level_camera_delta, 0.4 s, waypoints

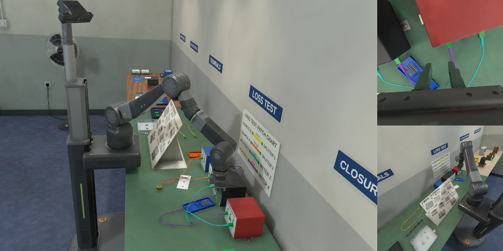R 183 805 1109, 5 100 0, -5 1 -100, 30. Base. Camera 923, 2 39 92, 100 -6 0

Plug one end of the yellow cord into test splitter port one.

R471478644503543502500 B500500500
